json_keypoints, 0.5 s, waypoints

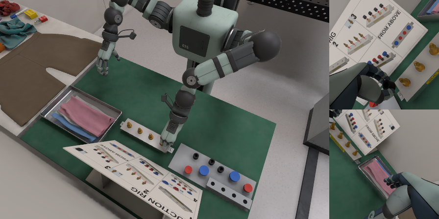R 430 -247 176, -1 0 -100, 100 1 -1, 81, tips 12 -11 103, 18 88 105, 4 90 105, -11 90 102. L 573 121 87, 1 0 -100, -100 -2 -1, 15, tips 13 -25 104, 19 -53 105, 5 -51 105, -8 -36 47. Base. Camera 832 267 802, -45 -27 -85, -51 86 -1
{"right": {"points": [431.5, -247.6, 296.0, 380.0, -247.8, 176.5, 480.5, -246.6, 175.5], "thumb": [12.2, -10.6, 102.9], "index": [17.8, 88.1, 104.6], "middle": [3.6, 89.7, 105.2], "ring": [-10.7, 90.2, 102.2]}, "left": {"points": [572.6, 120.5, 207.3, 555.9, 120.5, 87.2, 590.8, 121.1, 87.4], "thumb": [12.6, -24.6, 104.3], "index": [19.4, -53.2, 105.0], "middle": [5.0, -51.0, 105.4], "ring": [-8.1, -35.9, 47.1]}, "base": [0.0, 0.0, 0.000]}

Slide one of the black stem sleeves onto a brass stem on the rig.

{"right": {"points": [431.4, -247.9, 295.9, 379.9, -248.1, 176.5, 480.5, -246.9, 175.4], "thumb": [12.2, -10.7, 102.9], "index": [17.9, 89.4, 103.8], "middle": [3.8, 89.3, 104.9], "ring": [-10.6, 90.1, 102.3]}, "left": {"points": [574.7, 97.5, 201.8, 565.5, 97.6, 81.8, 585.5, 97.9, 81.9], "thumb": [13.1, -38.5, 100.3], "index": [18.6, -47.5, 103.2], "middle": [4.7, -43.3, 102.3], "ring": [-8.1, -36.0, 47.0]}, "base": [-0.1, -0.3, 0.000]}
